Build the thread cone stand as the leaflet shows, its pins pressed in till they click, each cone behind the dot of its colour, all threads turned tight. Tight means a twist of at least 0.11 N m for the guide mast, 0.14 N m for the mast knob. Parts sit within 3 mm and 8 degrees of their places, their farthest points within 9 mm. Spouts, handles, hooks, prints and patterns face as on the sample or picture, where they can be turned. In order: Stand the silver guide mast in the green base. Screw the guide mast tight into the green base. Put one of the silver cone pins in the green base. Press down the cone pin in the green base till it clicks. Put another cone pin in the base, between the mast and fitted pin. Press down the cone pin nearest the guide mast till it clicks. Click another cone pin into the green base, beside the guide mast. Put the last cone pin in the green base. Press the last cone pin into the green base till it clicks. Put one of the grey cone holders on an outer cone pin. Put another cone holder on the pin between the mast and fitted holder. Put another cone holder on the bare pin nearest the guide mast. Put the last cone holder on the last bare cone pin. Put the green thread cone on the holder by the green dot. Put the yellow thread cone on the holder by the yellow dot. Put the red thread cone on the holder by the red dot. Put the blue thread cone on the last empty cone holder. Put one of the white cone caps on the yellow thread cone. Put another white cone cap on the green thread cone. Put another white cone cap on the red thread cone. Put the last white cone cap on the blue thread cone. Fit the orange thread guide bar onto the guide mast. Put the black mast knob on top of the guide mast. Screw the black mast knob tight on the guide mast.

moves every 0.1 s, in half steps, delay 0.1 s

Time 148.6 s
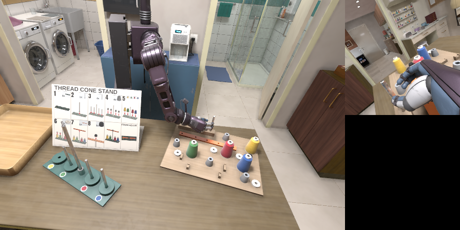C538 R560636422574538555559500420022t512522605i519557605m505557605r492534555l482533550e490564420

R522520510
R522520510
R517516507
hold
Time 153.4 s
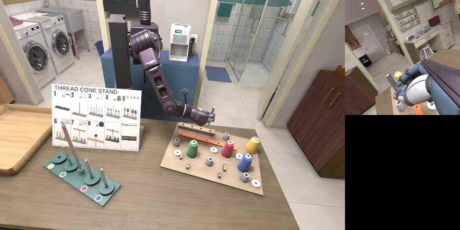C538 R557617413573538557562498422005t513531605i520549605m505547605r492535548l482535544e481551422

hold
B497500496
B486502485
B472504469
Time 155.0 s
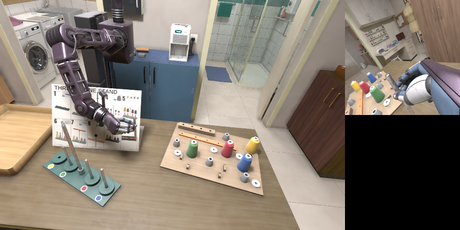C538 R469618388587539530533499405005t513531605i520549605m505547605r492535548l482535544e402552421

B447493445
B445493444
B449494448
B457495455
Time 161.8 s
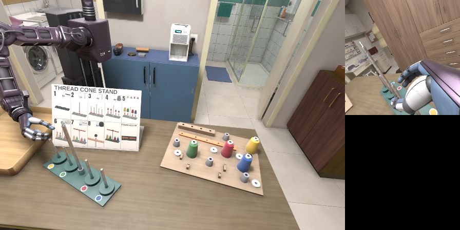C538 R394621377592539501502497400030t513518604i520560605m505561605r492533555l482533550e339555429

hold
hold
R500506494
R499510496
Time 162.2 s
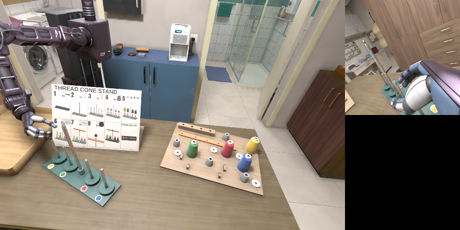C538 R395621379592539501503497400030t513518604i520560605m505561605r492533555l482533550e338555429

R499514499
R499516496
R499516496
R498516494
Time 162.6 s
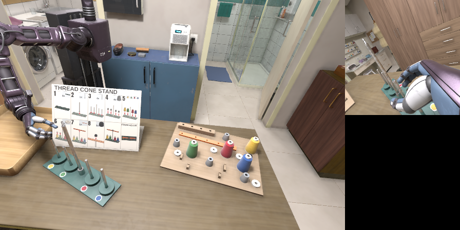C538 R395623380592538501503497400030t513518604i520560605m505561605r492533555l482533550e339556429

R496516493
R496516490
R498516491
R498516494
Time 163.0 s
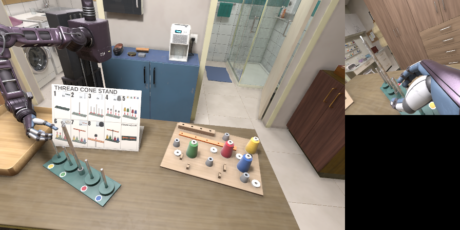C538 R394625380592538501503497400030t513518604i520560605m505561605r492533555l482533550e339557428

R498518494
R499522493
R499526493
R499528493
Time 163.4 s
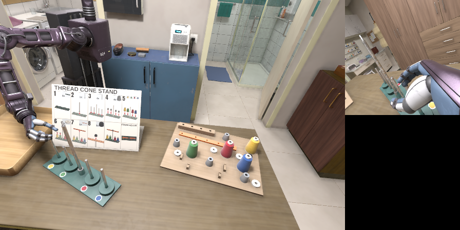C538 R394626380593538501503496400030t513518604i520560605m507561605r492533555l482533550e340559427

R499530493m498500501
R499532493
R499536493m496499501
R501508489503500500500m495499501
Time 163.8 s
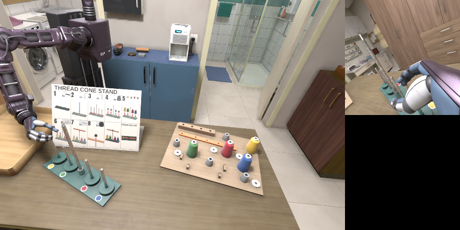C538 R394627380593537500503494400031t513518604i520560605m509561605r492533555l482533550e341560426

R502506490504500502500m494498501
hold
R499514496m496501501
hold
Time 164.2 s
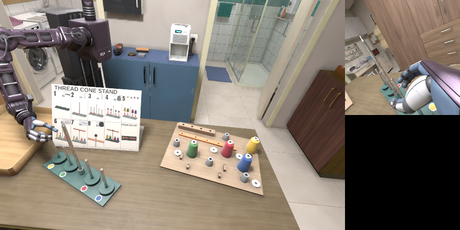C538 R394626379593537500502494400029t513518604i520560605m506558605r492533555l482533550e340560427

Rm497502501
R499510496507500505500
R497488497511500506500m497502501
R497468497511500506500
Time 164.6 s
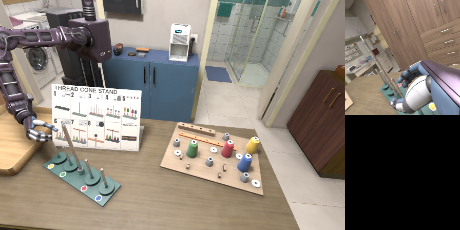C538 R394626379593537500503495400030t513518604i520560605m505560605r492533555l482533550e340559427

R497470497
Rm502500500
hold
Rm503499499
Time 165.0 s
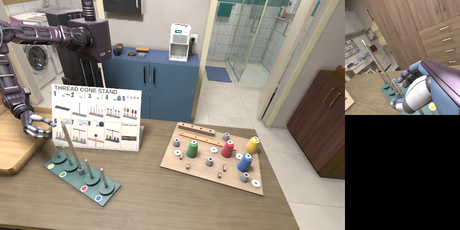C538 R394621380592540502503499400031t513518604i520560605m503561606r492533555l482533550e338553430

Rt500499500i500502500m502501499
R500502500500496503500t500496500i500504500m501504499
R501496513499492508500m500504500
R500494530499486514500
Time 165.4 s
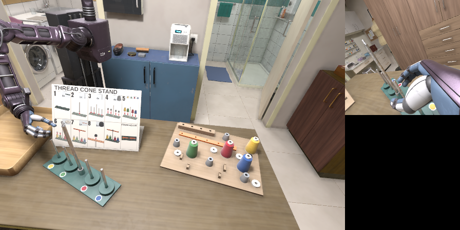C538 R394621380591540503503500400033t513517604i520562605m506562605r492533555l482533550e338553430

R500496543499478517500
R500504543499474520500
R501510537497474518500
R500512521498482513500
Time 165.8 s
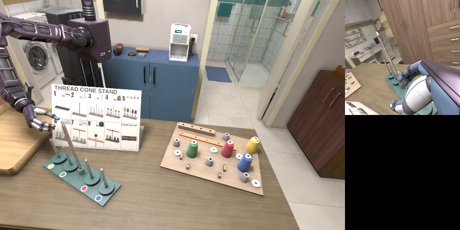C538 R394620389585551514517500401038t513514604i520564605m505565605r492533555l482533550e338546432

R500508506498490507500
hold
hold
hold
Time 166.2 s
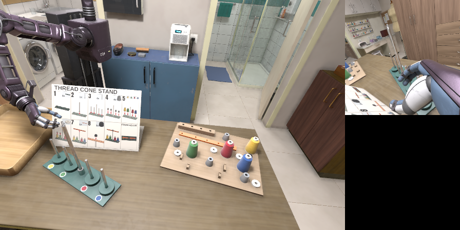C538 R394621393580556521525499403038t513514604i520564605m505565605r492533555l482533550e339545433

B504501502
B515504507
B530507515
B543510521
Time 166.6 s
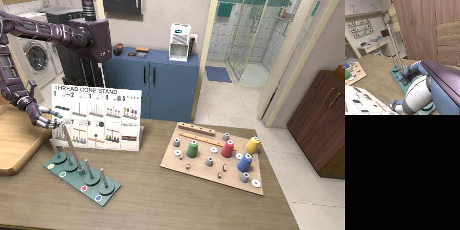C538 R397621393580556521526499403038t513514604i520564605m505565605r492533555l482533550e342545432

B553513525
B558514527
B557515527
B551514524
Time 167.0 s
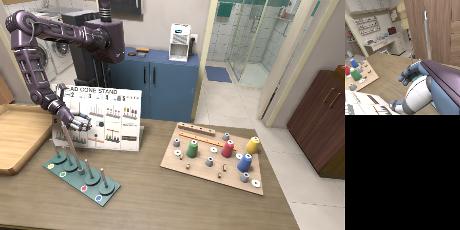C538 R431621392578557527533500406038t513514604i520564605m505565605r492533555l482533550e372545426

B542512519
B530509514
R492502491 B515505508
B508502504
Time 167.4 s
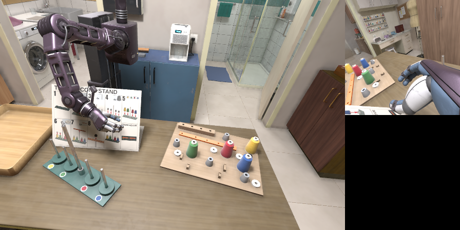C538 R459621393576557532539500408038t513514604i520564605m505565605r492533555l482533550e398545424

B515501507
R496504490 B530502514
B544504521
B554505526
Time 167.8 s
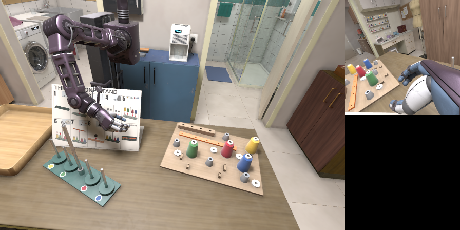C538 R466620393576556534541499409038t513514604i520564605m505565605r492533555l482533550e408545423

B559506529
B558505528
B553505525
B543504521
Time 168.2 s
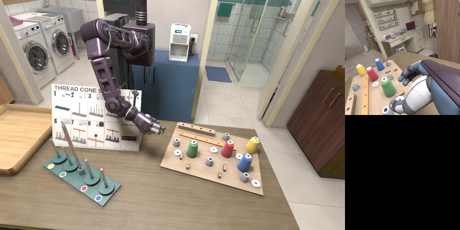C538 R504621395572557540548500412038t513514604i520564605m505565605r492533555l482533550e441545419

B530503515
B515501508
hold
hold
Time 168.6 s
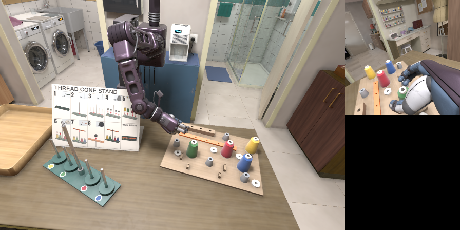C538 R525621397570557543553500415038t513514604i520564605m505565605r492533555l482533550e460545418

hold
hold
hold
hold
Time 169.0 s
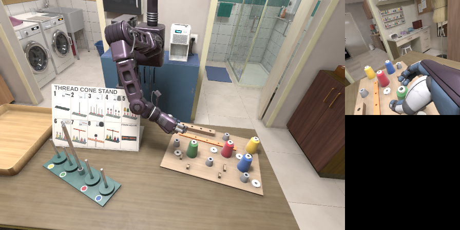C538 R523621397570556543552500415038t513514604i520564605m505565605r492533555l482533550e459545418

hold
hold
R499512493498494504500
R502522493495488507500
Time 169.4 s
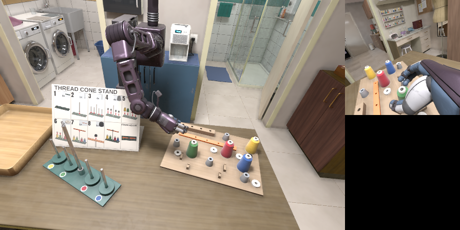C538 R523621397570556543552500415038t513514604i520564605m505565605r492533555l482533550e460545418

R503538495492482509500
R500552497489476512500
R499556499488472516500
R499552501486472515500
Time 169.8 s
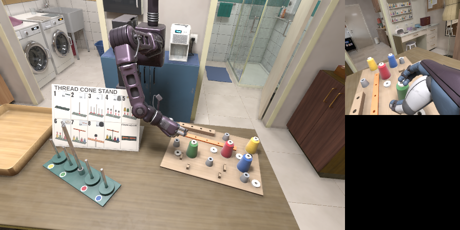C538 R523628398561563548563500422038t513514604i520564605m505565605r492533555l482533550e463549416

R497546505485472513500
R495544507485470513500
R495540507485470513500
R495536507484470512500
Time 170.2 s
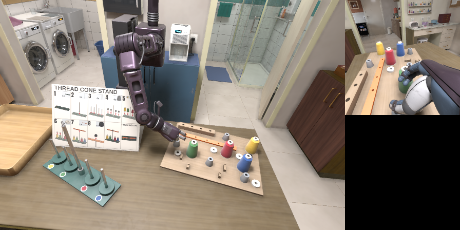C538 R522637400543574552578500437038t513514604i520564605m505565605r492533555l482533550e468553414

R498536507485474508500
R500536503490480506500
R500526497493488504500
hold
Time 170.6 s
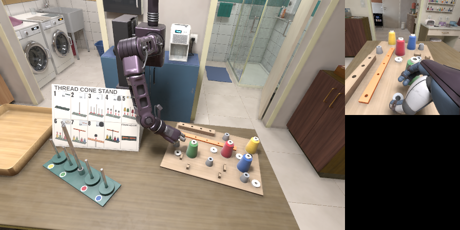C538 R520644403528581551588500452038t513514604i520564605m505565605r492533555l482533550e470556412

hold
R503502492
hold
R503514492
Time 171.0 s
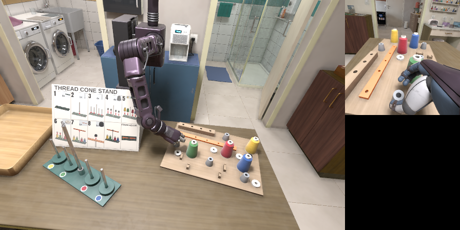C538 R520645403526582551589500454038t513514604i520564605m505565605r492533555l482533550e471557412

R503530492
R505540490
R505542490
R505532490
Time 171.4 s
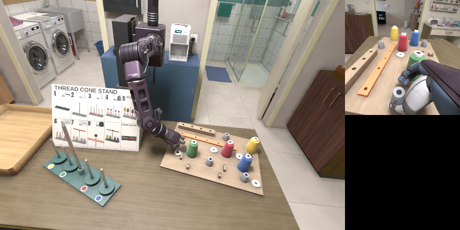C538 R520650403526582551589500454038t513514604i520564605m505565605r492533555l482533550e471561412

R503518492
hold
hold
Rt500505500i500495500m500495500
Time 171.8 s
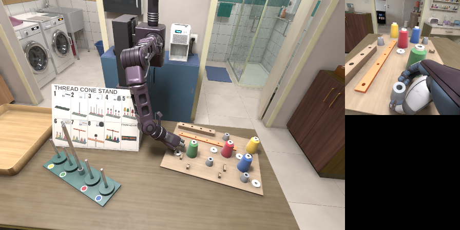C538 R520653403526582551589500454038t513514604i520564605m505565605r492533555l482533550e472564411

hold
Rt500505500i500495500m500495500
Rt500504500i500495500m500495500
Rt500503500i500495500m500495500
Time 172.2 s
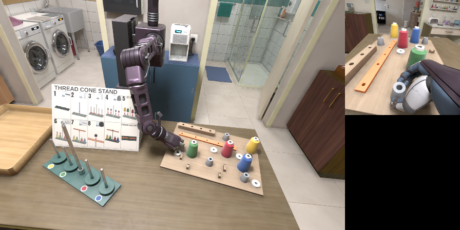C538 R520653403526582551589500454028t513519604i520559605m505559605r492533555l482533550e472564411

Rt500503500i500495500m500495500
Rt500499500i500495500m500501500
Rt500503499i500499499m500498499
Rt501511498i499497499m500495498r500501499l500500499
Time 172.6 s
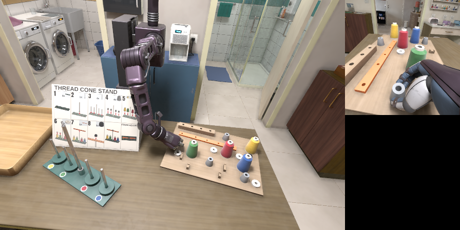C538 R520653403526582551589500454025t513518605i520555606m505557606r492533555l482533550e472564411

Rt501518495i499494498m500492497r500500497l500500498
R502498490t501518495i499492498m500492497l501500498
R502486490t501517495i499491497m499491497r500500498l501500498
R502474493r500500498l501500498
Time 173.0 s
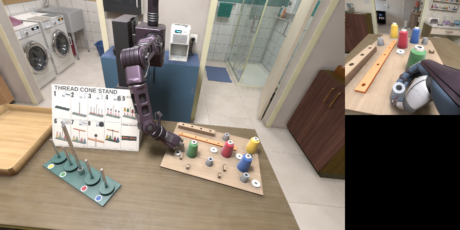C538 R520652403526582551589500454021t513522604i520555605m506556605r492534553l482533548e472564411

R502466493501500499500r500500498
R502472493r500500498l500500498
R503488492
Rr499500498l500500498
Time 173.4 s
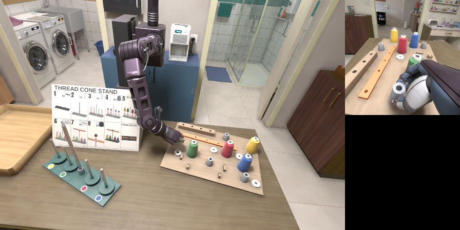C538 R520646403526582551589500454021t513521604i520554605m505556605r492534550l482533546e471558412

hold
hold
R502474493500502500500t501517495r500501499l500501499
R503442492
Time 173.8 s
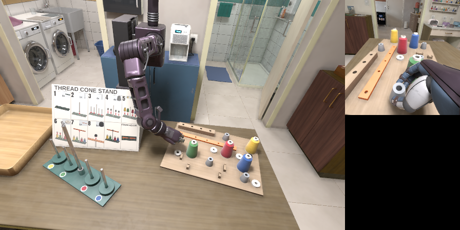C538 R520645403526582551589500454021t513521604i520554605m505556605r492533549l482533544e471558412

R505418490500504500500
R508410488500508500500
R512408481500512500500r500501499l500501499
R520412474500514500500
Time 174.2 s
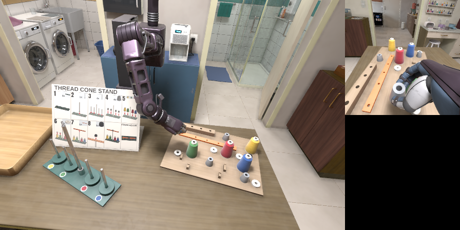C538 R521628402528582549587500450021t513521604i520554605m505556605r492534548l482534544e469544416

R527426468500516500500
R533440462499516499500
R524466470499510499500
hold
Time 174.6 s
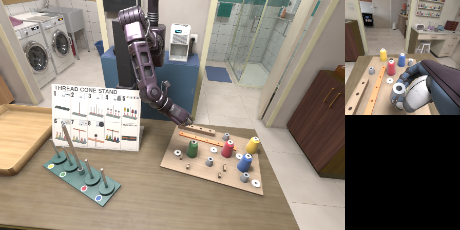C538 R526613397533583545581500441021t513521604i520554605m505556605r492535547l482535543e471533421

hold
hold
B499500500
B493500498
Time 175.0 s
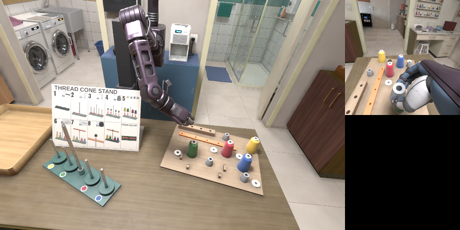C538 R527612397534583545581500441021t513521604i520554605m505556605r492535547l482535543e471532422

B482499494
B469498490
B458497487
B449497485
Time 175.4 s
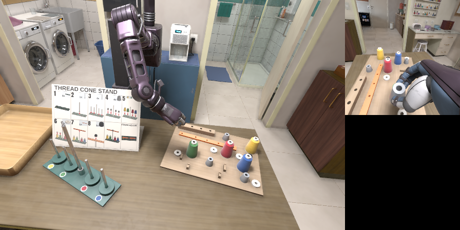C538 R515613396534583545579500439021t513521604i520554605m505556605r492535547l482535543e463532422

B443497483
B440497482
B441497482
B445497483
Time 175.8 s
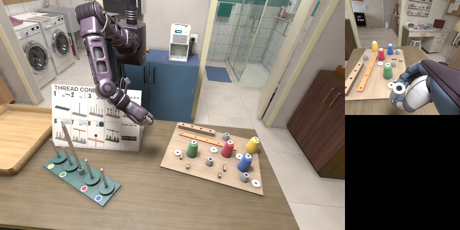C538 R483613394537583543576500435021t513521604i520554605m505556605r492535547l482535543e434532423

B451497485
B460498487
B471498491
B484499495
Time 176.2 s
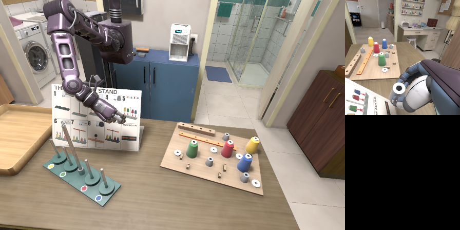C538 R457612394539582541573499432021t513521604i520554605m505556605r492535547l482535543e407532425

B492499498
B490498496
B478496493
R492500491500500500500 B464494489
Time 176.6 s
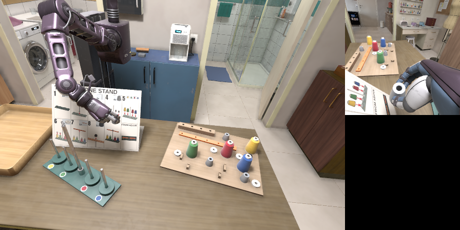C538 R452613394539583541573500431021t513521604i520554605m505556605r492535547l482535543e400532426

B453492486
B446490483
R499502493 B442490482
B441490482
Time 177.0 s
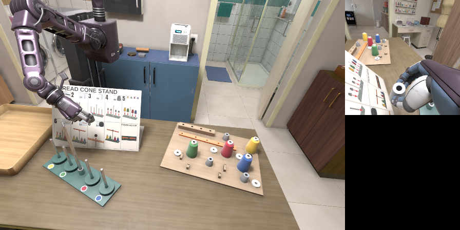C538 R423612393540583539569500428021t513521604i520554605m505556605r492535547l482535543e378532427

B443491482
B448491483
B455492486
B465494489
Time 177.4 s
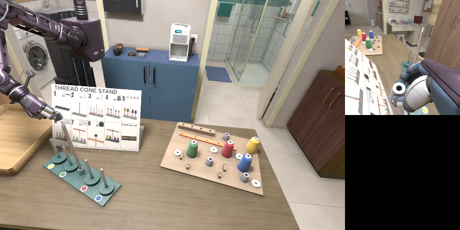C538 R392612394543583537566500425021t513521604i520554605m505556605r492535547l482535543e347532430

B477496493
B490498497
hold
hold
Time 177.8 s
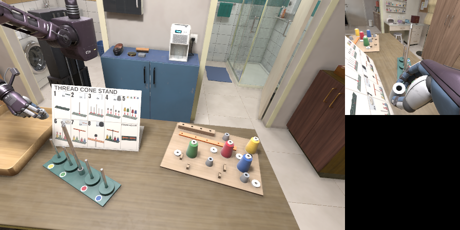C538 R381612394543583536564500423021t513521604i520554605m505556605r492535547l482535543e334532432

hold
hold
hold
hold
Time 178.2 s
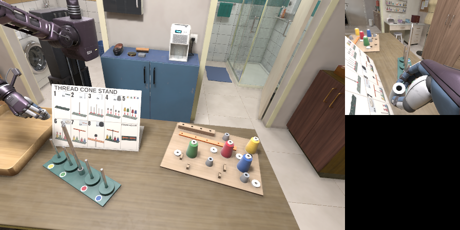C538 R382613394543583536564500423021t513521604i520554605m505556605r492535547l482535543e334532432

hold
hold
R500508494
R499520493e493486525
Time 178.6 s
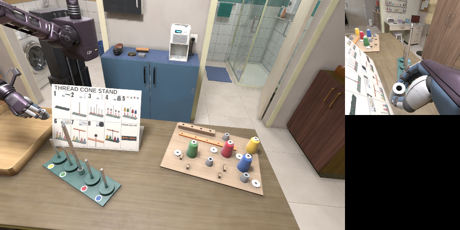C538 R381613394543583536564500423021t513521604i520554605m505556605r492535547l482535543e334532432

R499536493e493504525
R502550493e491516524
R503554492e490518522
R502552493t500517495m501491496r500501500e492518521
